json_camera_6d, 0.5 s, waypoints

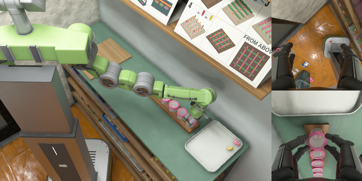R 319 160 1477, -9 53 84, -78 49 -39, 43, tips 19 -29 146, 18 30 146, -18 29 146, -18 -29 146. L -798 -84 1710, 1 63 78, 100 1 -2, 126, tips 18 74 147, 18 -74 147, -18 -74 147, -18 74 147. Base. Camera 1333, -1 -63 -78
{"right": {"position": [0.319, 0.160, 1.477], "rotation": [0.622, 0.692, -0.366, -0.778, 0.493, -0.390], "gripper": 0.043, "thumb": [0.019, -0.029, 0.146], "index": [0.018, 0.030, 0.146], "middle": [-0.018, 0.029, 0.146], "ring": [-0.018, -0.029, 0.146]}, "left": {"position": [-0.798, -0.084, 1.710], "rotation": [0.025, -0.778, 0.628, 1.000, 0.012, -0.024], "gripper": 0.126, "thumb": [0.018, 0.074, 0.147], "index": [0.018, -0.074, 0.147], "middle": [-0.018, -0.074, 0.147], "ring": [-0.018, 0.074, 0.147]}, "base": [0.000, 0.000, 0.000]}

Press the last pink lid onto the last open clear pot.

{"right": {"position": [0.316, 0.160, 1.485], "rotation": [0.624, 0.682, -0.381, -0.778, 0.496, -0.385], "gripper": 0.028, "thumb": [0.017, -0.010, 0.140], "index": [0.022, 0.001, 0.136], "middle": [-0.014, 0.001, 0.136], "ring": [-0.014, -0.002, 0.137]}, "left": {"position": [-0.799, -0.084, 1.710], "rotation": [0.024, -0.777, 0.629, 1.000, 0.012, -0.024], "gripper": 0.126, "thumb": [0.018, 0.074, 0.147], "index": [0.018, -0.074, 0.147], "middle": [-0.018, -0.074, 0.147], "ring": [-0.018, 0.074, 0.147]}, "base": [0.000, 0.000, 0.000]}
